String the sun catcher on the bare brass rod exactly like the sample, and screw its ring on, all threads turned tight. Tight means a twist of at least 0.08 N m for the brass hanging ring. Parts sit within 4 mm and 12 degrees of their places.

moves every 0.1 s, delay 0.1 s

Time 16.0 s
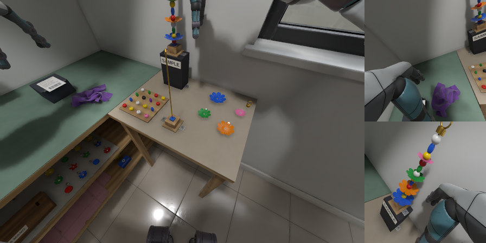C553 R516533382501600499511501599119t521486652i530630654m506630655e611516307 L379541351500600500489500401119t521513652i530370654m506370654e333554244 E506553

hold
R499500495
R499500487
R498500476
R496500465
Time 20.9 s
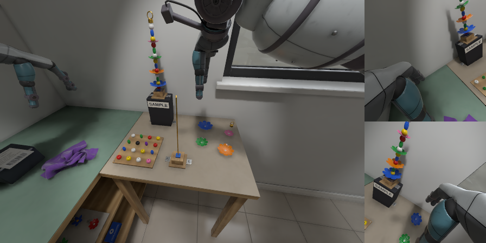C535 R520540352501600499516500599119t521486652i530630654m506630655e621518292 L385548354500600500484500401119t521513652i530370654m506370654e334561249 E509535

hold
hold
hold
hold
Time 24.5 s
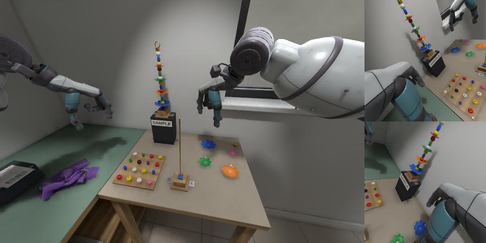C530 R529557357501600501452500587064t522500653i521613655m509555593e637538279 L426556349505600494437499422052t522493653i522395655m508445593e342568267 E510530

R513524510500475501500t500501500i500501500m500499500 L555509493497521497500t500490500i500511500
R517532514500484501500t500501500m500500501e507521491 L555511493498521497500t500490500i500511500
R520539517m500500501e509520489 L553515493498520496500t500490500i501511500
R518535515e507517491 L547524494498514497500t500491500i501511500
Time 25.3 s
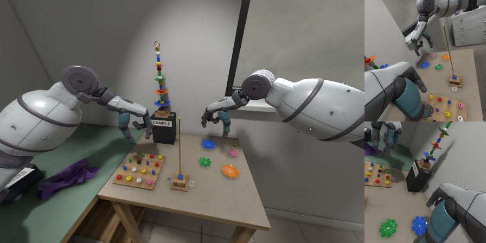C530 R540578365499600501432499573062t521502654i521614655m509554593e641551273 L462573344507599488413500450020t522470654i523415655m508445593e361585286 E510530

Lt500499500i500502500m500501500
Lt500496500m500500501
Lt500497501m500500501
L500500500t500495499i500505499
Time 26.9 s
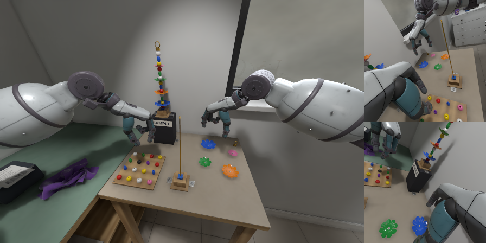C530 R539578365500600501432499573062t522502654i521614655m509554593e641551273 L464575343507599488414500450013t522466653i523418655m508446593e348560280 E510530

Le494481496
Le494482495
Le494482495
Le497484497
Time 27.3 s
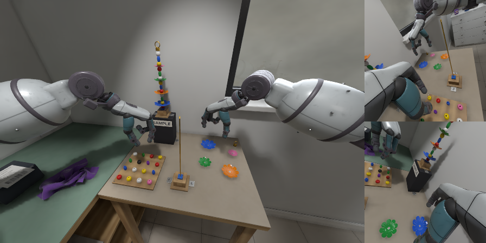C530 R539578365500600501432499573062t522502654i521614655m509554593e641551273 L464575344506599488413500450013t522466653i523418655m508446593e346552279 E510530

Le496486496
Le496486496
Le497486497
Le499485498
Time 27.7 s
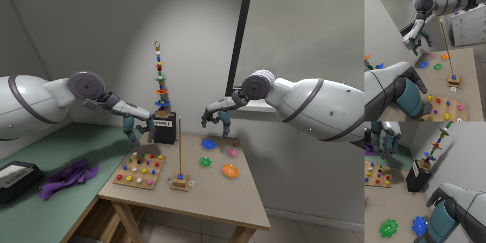C530 R539578365500600501432499573062t522502654i521614655m509554593e641550273 L464575344506599488413500450013t522466653i523418655m508446593e344545278 E510530

Le498485497
Le498486497
Le498487497
L500499500e498487497
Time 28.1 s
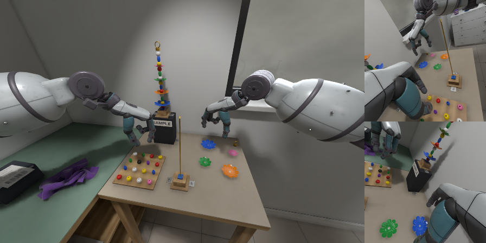C530 R539578365500600501432499573062t522502654i521614655m509554593e641551273 L464575344506599488413500450013t522466653i523418655m508446593e343539277 E510530

Le498487497
Le499489498
hold
hold
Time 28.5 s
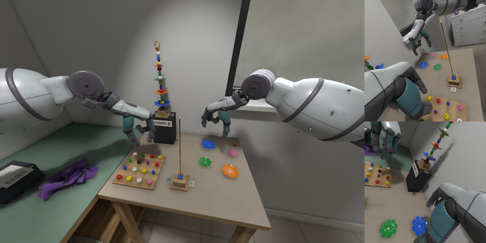C530 R539577365500600501432499573062t522502654i521614655m509554593e641551273 L463575344506599488413500450013t522466653i523418655m508446593e343533275 E510530

hold
hold
hold
L504512500
L508526501
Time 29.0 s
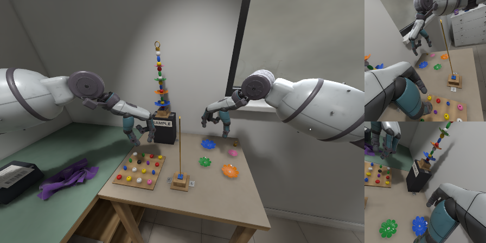C530 R539578365500600501432499573062t522502654i521614655m509554593e641551273 L464576344507599488413500450013t522466653i523418655m508446593e343534276 E510530

L511537502
L513542502e505508509
L514543501500500499500e505507509
L514538501
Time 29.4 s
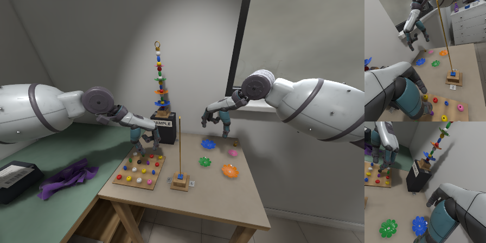C530 R539578365500600501432499573062t522502654i521614655m509554593e641551273 L468590344506599488413499450013t522466653i523418655m508446593e345537279 E510530

L512530502
L510522501
L506511501
hold
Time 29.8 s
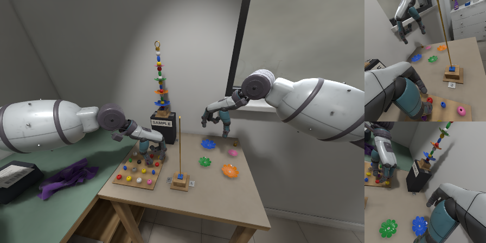C530 R539577365500600501432499573062t522502654i521614655m509554593e641550273 L473603344507599487413500450013t522466653i523418655m508446593e348540283 E510530

L500499500
hold
L500500500
L500502500
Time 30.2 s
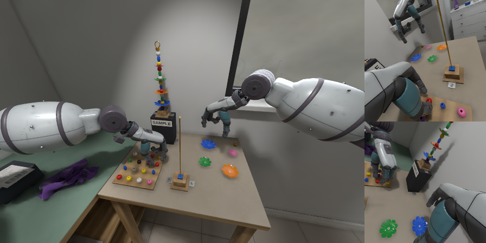C530 R539577365500600501432499573062t522502654i521614655m509554593e641551273 L474604345507599488413500450013t522466653i523418655m508446593e348540284 E510530

L499505499
L498506499
L499506500
L500506500
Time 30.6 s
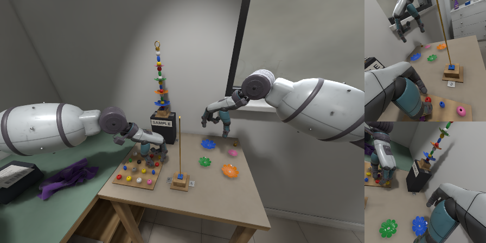C530 R539577365500600501432499573062t522502654i521614655m509554593e641551273 L473606344507599488413500450013t522466653i523418655m508446593e348541283 E510530

L500506500
L500506500
L500505500
L500505500
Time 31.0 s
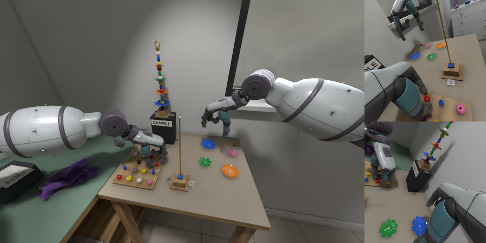C530 R539577365500600501432499573062t522502654i521614655m509554593e641551273 L473608344507599488413500450013t522466653i523418655m508446593e348542283 E510530

L500500500
hold
hold
hold
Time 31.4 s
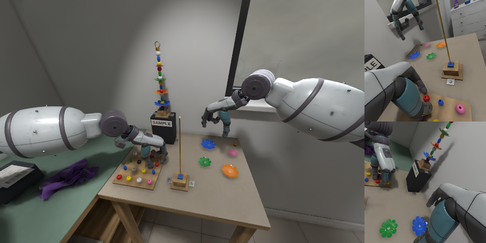C530 R539577365500600501432499573062t522502654i521614655m509554593e641551273 L473609344507599488413500450013t522465653i523418655m508446593e348542283 E510530

hold
Lt499501500
Lt499500500
Lt499496500i500504500
Lt500495500
Lt500495500i500504500
Lt500496500i500505500
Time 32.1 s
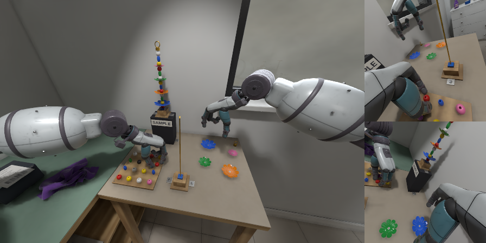C530 R539577365500600501432499573062t522502654i521614655m509554593e641551273 L473608344507599488413500450009t521463653i523421655m508446593e348542283 E510530

Lt500496500i501504500
Lt500501500i501505500
Lt500496499i500504499m500500499
Lt501491497i501508497m500500496
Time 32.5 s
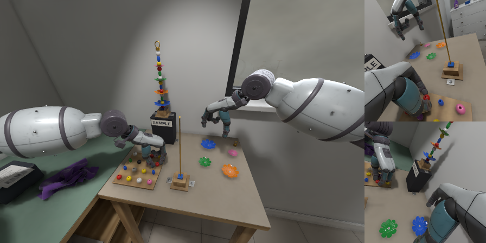C530 R539577365500600501432499573062t522502654i521614655m509554593e641551273 L473608344507599488413500450005t521460654i524424655m508446593e348542283 E510530

Lt502486496i502511496
Lt501487496m500500496
Lm500500496
Lm500500496
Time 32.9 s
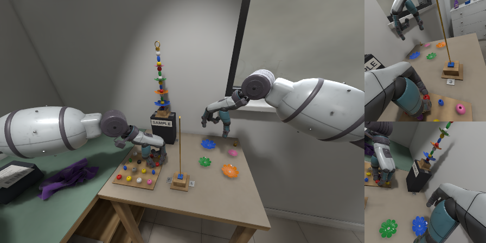C530 R539577365500600501432499573062t522502654i521614655m509554593e641551273 L473609344507599488413500450002t522459653i524426655m508446588e348542283 E510530

Lm500500496
Lm500500496
hold
Lm500500496
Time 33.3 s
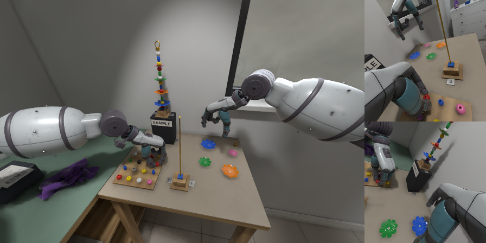C530 R539577365500600501432499573062t522502654i521614655m509554593e641551273 L473609344507599488413500450002t522459653i524426655m509445584e348542283 E510530

hold
L500497500
L500493500m500499498
L500485500
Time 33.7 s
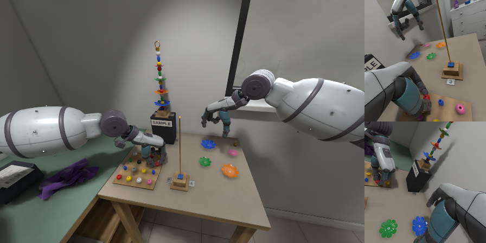C530 R539577365500600501432499573062t522502654i521614655m509554593e641551273 L473608344507599488413500450002t522458653i524426655m509445580e348542283 E510530

L501478500
L503467497500502500500
L507458495500505500500e503486504
L509451494500506501500e505484507
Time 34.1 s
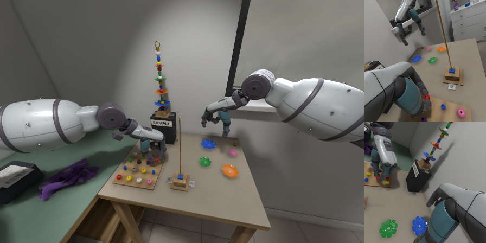C530 R539577365500600501432499573062t522502654i521614655m509554593e641551273 L474599344507599488413500451003t522458653i524426655m509444578e348540283 E510530

L510450494499506501500e508484510
L510451494499506500500e509483510
L510450494500507500500
L510450494500507500500
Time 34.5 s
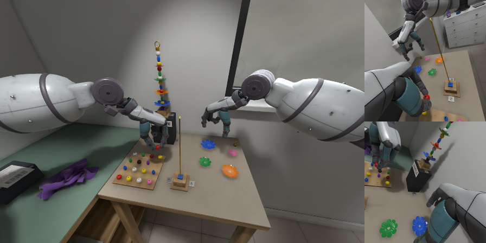C530 R539578365500600501432499573062t522502654i521614655m509554593e641551273 L478577341506599488409500459003t522458653i524426655m509444578e350533286 E510530

L510450493499506500500
L510450494499506500500e512480511
L510450494500506500500e513479511
L510451494500506501500e514480512
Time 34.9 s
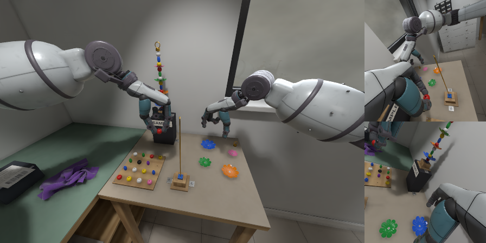C530 R539578365500600501432499573062t522502654i521614655m509554593e641551273 L482556339505599487405500468003t522458653i524426655m509444578e355526291 E510530

L510451493499507500500e516481513
L517456489499506500500e517479513
L526466483500504500500
L533479479500502500500
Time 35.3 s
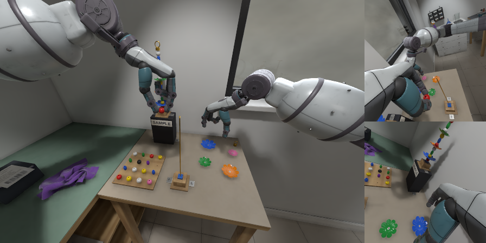C530 R539577365500600501432499573062t522502654i521614655m509554593e641551273 L487534335503599487403500477003t522458653i524426655m509444578e362516296 E510530

L534492478
L525503484e513492509
L513509491e505496503
L504509497
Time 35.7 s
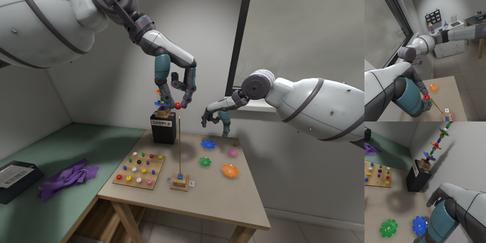C530 R539577365500600501432499573062t522502654i521614655m509554593e641550273 L500529327502599487402499479003t522458653i524426655m509444578e369511302 E510530

hold
hold
hold
hold
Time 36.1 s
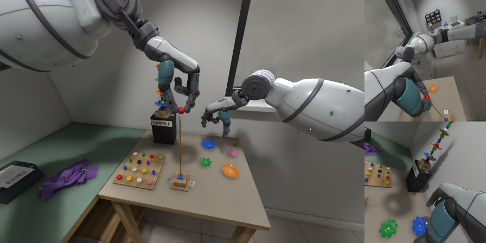C530 R539578365500600501432499573062t522502654i521614655m509554593e641551273 L502532326503599486402500479003t522458653i524426655m509444578e370511302 E510530

L499501499
L497503498
L497504499
L499505500
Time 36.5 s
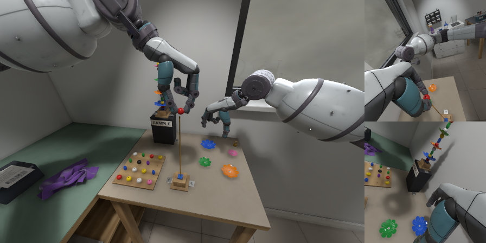C530 R539578365500600501432499573062t522502654i521614655m509554593e641551273 L501532325503599486402500479003t522458653i524426655m509444578e369512302 E510530

L500506500
L500506500
L500505500
hold
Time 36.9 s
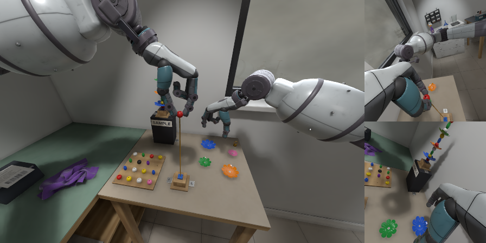C530 R539578365500600501432499573062t522502654i521614655m509554593e641551273 L501535325503599486402500479003t522458653i524426655m509444578e368513301 E510530

hold
hold
L500508500499501500500
L500518501497501500500
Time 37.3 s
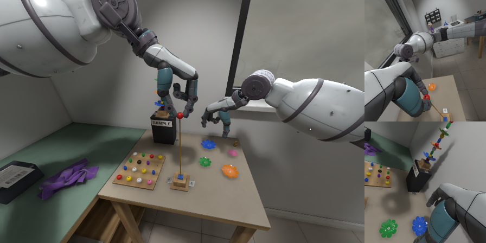C530 R539578365500600501432499573062t522502654i521614655m509554593e641551273 L501535325503599486402500479003t522458653i524426655m509444578e368513301 E510530

L500527502496500499500
L499531502495499499500e495514499
L499532501495500499500t502488497i501511496e495514499
L500532501495500499500e496515500
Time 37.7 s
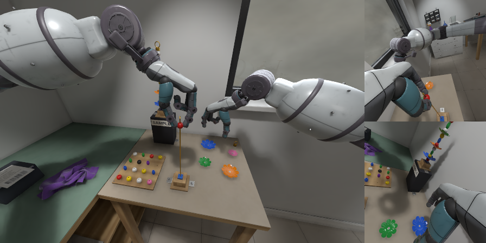C530 R539578365500600501432499573062t522502654i521614655m509554593e641551273 L501546326504598481402500479003t522458653i524426655m509444578e367518302 E510530

L500532501497500499500e496516500
L500533500e495515499
L500532500e496512499
L500533500e497512499
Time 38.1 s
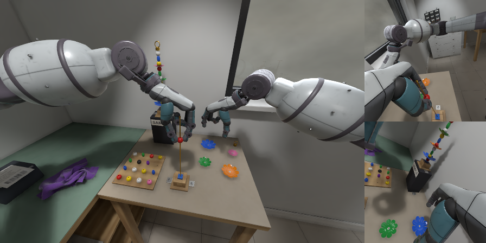C530 R539577365500600501432499573062t522502654i521614655m509554593e641551273 L501561326505597476402500479003t523458653i524426654m509444578e365526302 E510530

L500532500e497512499
L500532500e497512499
L500532500
L500532500
